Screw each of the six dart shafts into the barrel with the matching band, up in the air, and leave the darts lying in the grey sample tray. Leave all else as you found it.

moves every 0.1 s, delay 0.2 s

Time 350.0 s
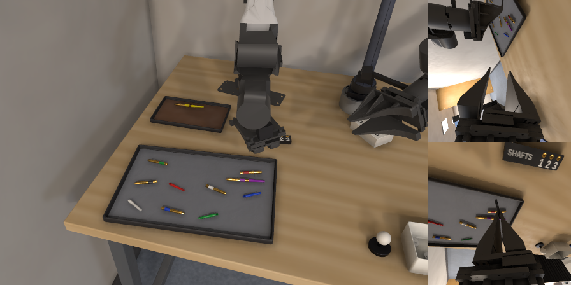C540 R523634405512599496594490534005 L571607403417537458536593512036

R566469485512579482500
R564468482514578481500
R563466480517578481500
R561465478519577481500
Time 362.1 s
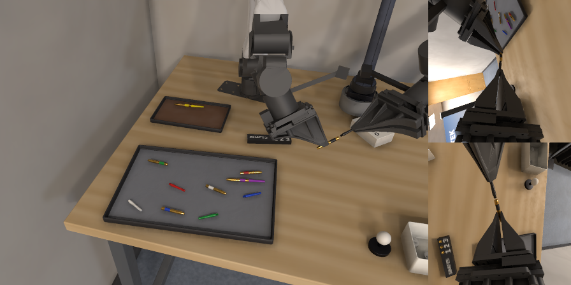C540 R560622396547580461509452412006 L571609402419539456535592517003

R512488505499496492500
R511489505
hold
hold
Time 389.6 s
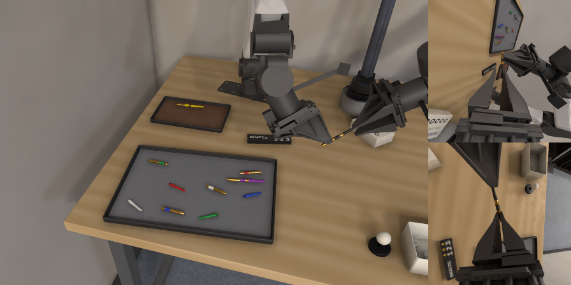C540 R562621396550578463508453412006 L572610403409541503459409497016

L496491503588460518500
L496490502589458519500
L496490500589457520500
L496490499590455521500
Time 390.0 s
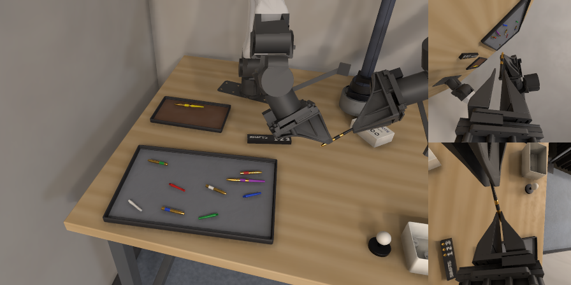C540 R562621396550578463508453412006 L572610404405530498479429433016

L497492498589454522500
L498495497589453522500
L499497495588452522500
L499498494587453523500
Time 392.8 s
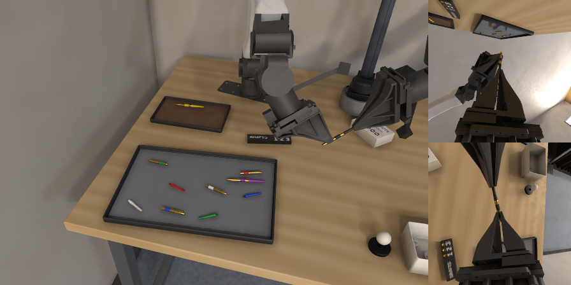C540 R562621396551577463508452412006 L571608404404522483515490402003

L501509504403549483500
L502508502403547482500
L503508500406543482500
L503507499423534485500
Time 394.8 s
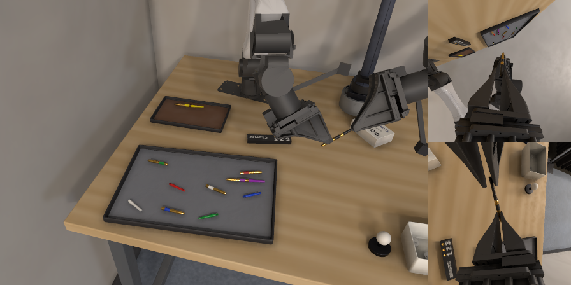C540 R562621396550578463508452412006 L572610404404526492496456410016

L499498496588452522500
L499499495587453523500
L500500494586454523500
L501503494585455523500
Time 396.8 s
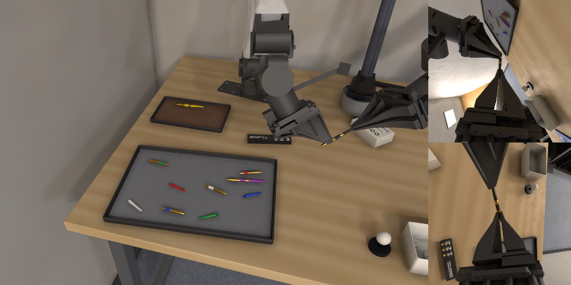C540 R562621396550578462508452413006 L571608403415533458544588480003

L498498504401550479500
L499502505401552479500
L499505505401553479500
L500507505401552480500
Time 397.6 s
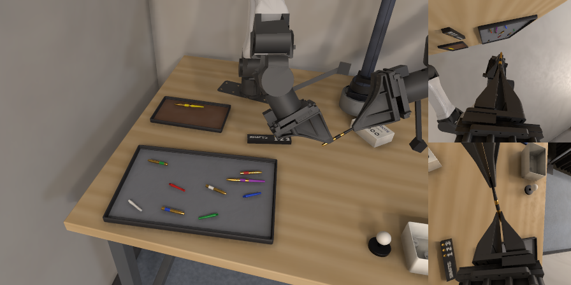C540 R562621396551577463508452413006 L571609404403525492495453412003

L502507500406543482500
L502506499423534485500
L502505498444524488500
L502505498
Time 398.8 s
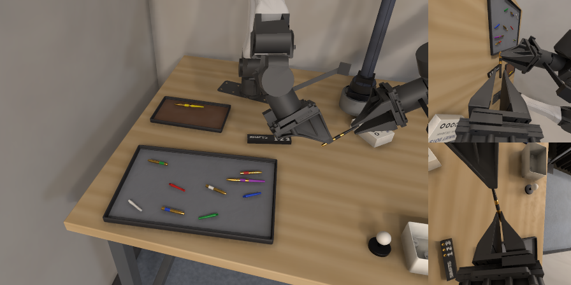C540 R562621396551578463508452412006 L572610403410544502458413526015

L495491505585464516500
L496490505587462517500
L496489503588460518500
L496488501589458519500
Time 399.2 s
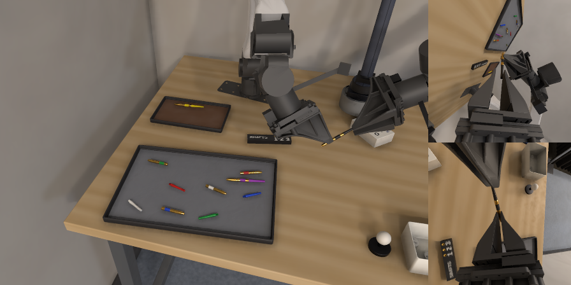C540 R562621396551578463508452412006 L572611403407537502464411472016

L496488500589456520500
L496489499589455521500
L497491498589453522500
L498494496588452522500
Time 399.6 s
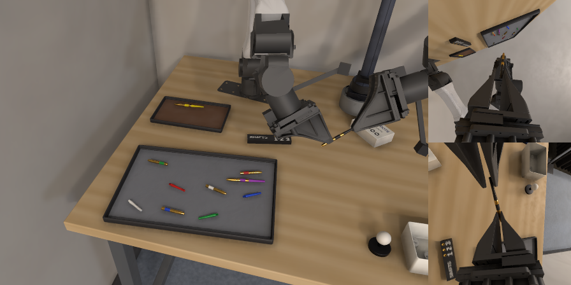C540 R562621396551578463508452412006 L572610404404527494491449415016

L499496495588452522500
L499497494587453523500
L500499494586454524500
L501501493585455524500
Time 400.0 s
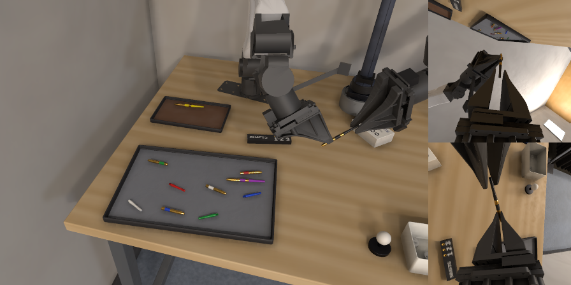C540 R562621396551578463508452412006 L572609404406524474532525409016

L501503493585456524500
L502505493584457523500
L503506494581460522500
L503506496566469517500
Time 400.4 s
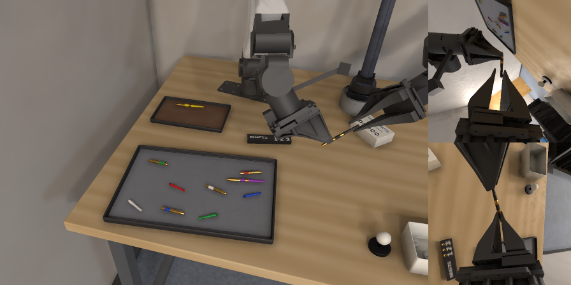C540 R562621396551578463508452412006 L571608404413529460545581461016

L503506498548478512484
L502505499
L501503499515494503500
L499498499489504498500
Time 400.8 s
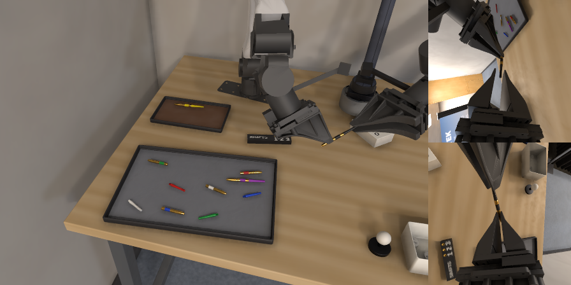C540 R562621396551578463508452412006 L571608403418539458531592525012

L498495498464514491500
L497494500442525485500
L497494502426533481500
L497494503416539479500
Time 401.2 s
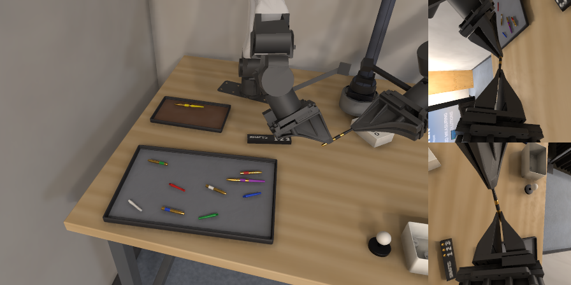C540 R562621396551578462508452413006 L571609403419542458528589535003

L497494503410542478500
L497494504406545478500
L497495505404547478500
L498496505402549479500
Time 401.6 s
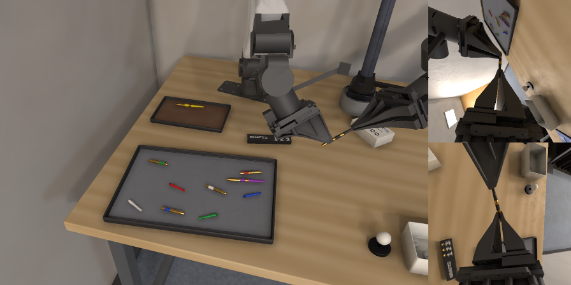C540 R562621396551578462508452413006 L571608403414531459545584471003

L498498505402551479500
L500502505402552480500
L501505506402553480500
L501507506402552480500
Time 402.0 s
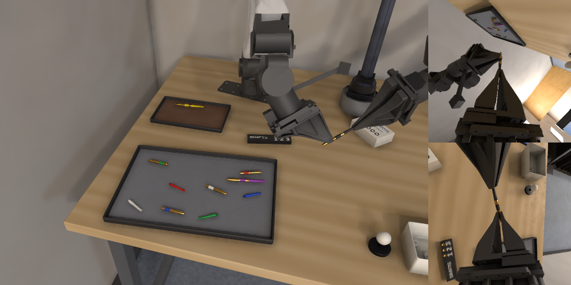C540 R562621396551577463508452413006 L571608404406522473533529410003

L501507506402552481500
L501508505402551482500
L501508504402550483500
L502507502402548482500
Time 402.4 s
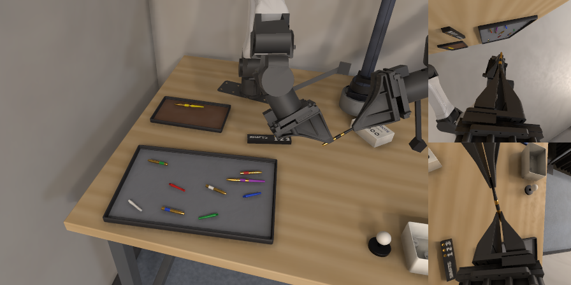C540 R562621396551577463508452413006 L571609404403525492495453412003

L503507501405544483500
L503506499422534485500
L503506499443524488500
hold
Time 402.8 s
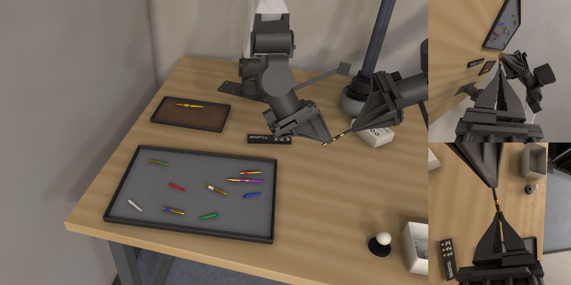C540 R562621396551578462508452413006 L571609403407536503464410476003

L503505498
hold
hold
L502505499495501496523
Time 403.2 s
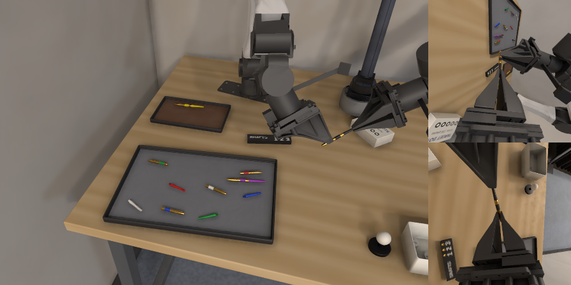C540 R562621396551578462508452413006 L572610403410544503458412522003

L502505499496501497500
hold
hold
R496501500499498502500 L500500499500499499500
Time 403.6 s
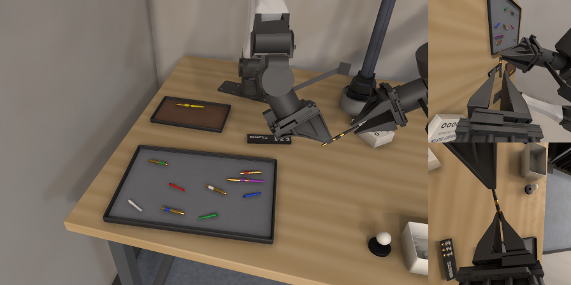C540 R562621396551578462508452413006 L572610403411545502457414527026

R488508501500495504500 L499496499504498501500
R471518501502492511500 L498493500513495504500
R447531501505489521500 L497491501526490507500
R424539501509487530500 L496490502542484510500
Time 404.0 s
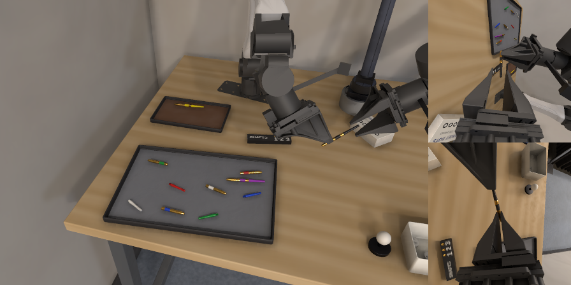C540 R561621396550578462509452413006 L572610403411545502457414529026

R407541504512483537500 L495488503558477513500
R398536510515479540500 L495487503570471515500
R394529518519476540500 L495487502577467516500
R394523524522473538500 L496488501580464517500
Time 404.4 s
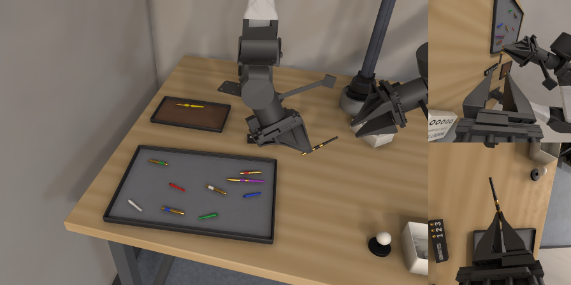C540 R548628394540586468521458412006 L572610403409542503458409505026

R394518529524472535500 L496487501581463518500
R398519528524473530500 L496486500579462518500
R406524522521477525500 L495485500577463519500
R425532515516484518500 L494482499572465520500
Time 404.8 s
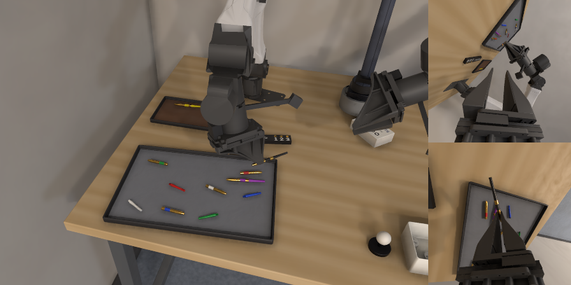C540 R522634394514598483545478413006 L572610403405532500474422444026

R454542507509492510500 L491478496565468520500
R478543505505497504500 L490477495551474518500
R494535504503499500500 L490478494533482514500
R501527505503500499500 L491480495518489510500
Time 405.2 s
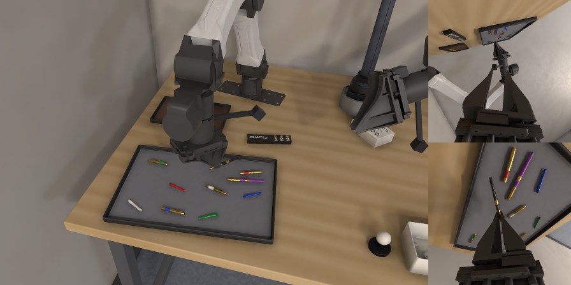C540 R500640398496600498559501419006 L572609403404525488504467406026

hold
R501513503502500499512
hold
R501512504
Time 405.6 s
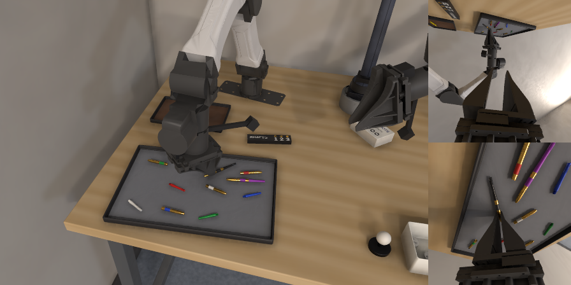C540 R499646399495600500560503420006 L571606403404521481518493402026

hold
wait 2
R501496504 L496491497513493506500
R501480504502502499500 L497493497527486509500
R502466503502510498500 L498496497545477512500
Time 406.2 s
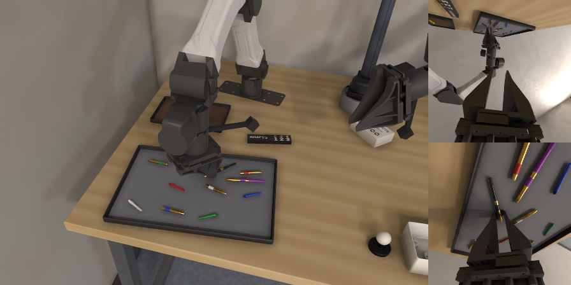C540 R499647399495600500559503420018 L571606403404520480519494402026

R501455501501522497504 L499499497560469515500
R491462489500542498500 L499499495570464518500
R479477480500562498500 L499499495576461520500
R467490476500574498500 L500500494577461521500
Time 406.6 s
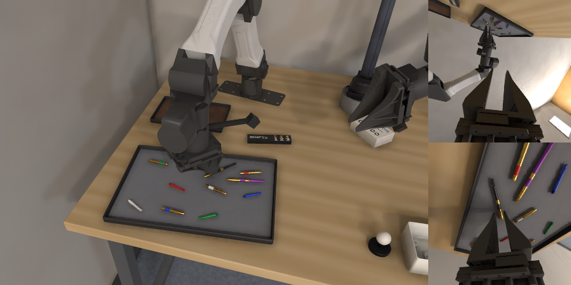C540 R499643399496600502557504418021 L571606403406521475529517406026

R458502475501578498500 L501502495576463521500
R454512478502573496500 L502506497569466518500
R455516484503564496500 L504511499560471515500
R462513489502547497500 L504515500544479509500
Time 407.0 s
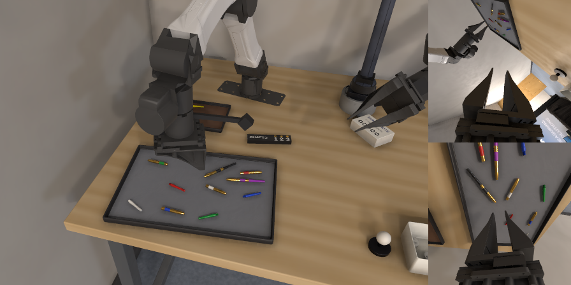C540 R492636394497600500513500401022 L570606403411525462544570444026

R471508492500531498500 L504517500527487503500
L505518500515493499500
R492503497500509498500
R497504497
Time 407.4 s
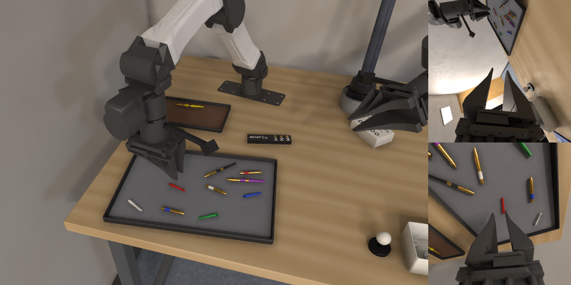C540 R481639390499600502466502406022 L570606403415532457540591488026

hold
hold
hold
hold
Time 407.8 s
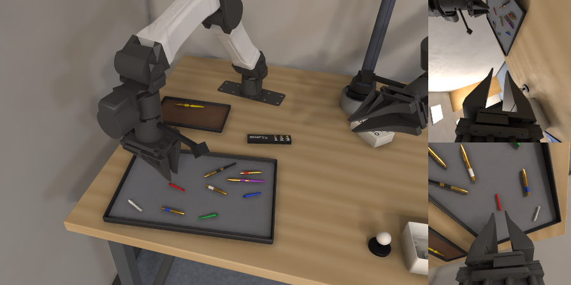C540 R479639390499600501460501408022 L570607403416533457539592494026

hold
R498504496499501500500
R497507494498500501500
R497518494498500502500
R497529495499500502500
R498536498501500501500
R500537502
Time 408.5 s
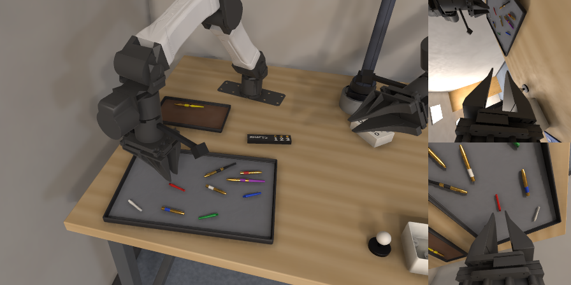C540 R478639389499600501460500408022 L570607403416533457539592494026

R500532503503501500500
R501526505503502499500
R501520505
R501515504503502499500
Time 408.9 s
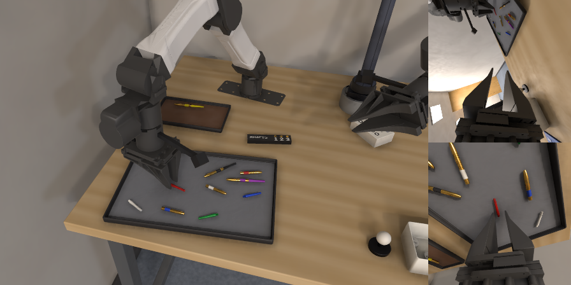C540 R479645389498600501460500408022 L570607403416533457539592494026

R501515504503502499478
hold
hold
hold
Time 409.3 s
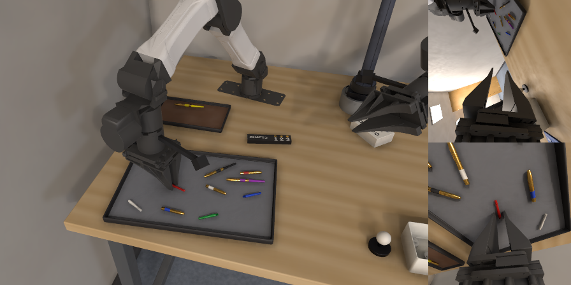C540 R479647390499600501460501408017 L570607403416533457539592494026

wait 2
R503498503502500499500 L502507498510495500510
R506481502501500499500 L501501497519491505500
R510466499499499498500 L501499498529488508500
R516453495496498497500 L501500500536486509500
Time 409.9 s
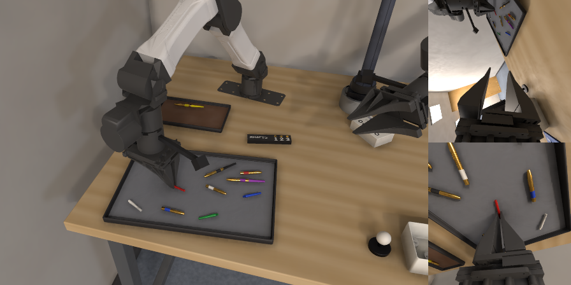C540 R479647390499600501460501408005 L570607403416534457539592496036

R533446483489494496500 L503507500531488506500
R554445472482489495500 L504513499522491502500
R576448468479483493500 L504513498
R592454469478479492500 L504513498507497498500
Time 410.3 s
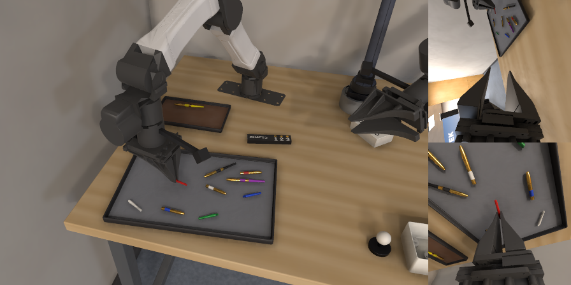C540 R481641389501600501461501408005 L570607403418538458532592521036

R601464477479477490500
R602470485481477489500 L504513499
R600473493481477488500
R598472499482477488500
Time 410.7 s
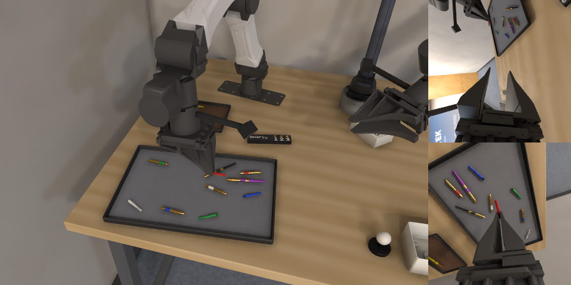C540 R504629382507599485477487403005 L571607403418539458530591528036

R597472504482478487500
R597473510483480486500
R595475517485481486500
R591477524487482486500
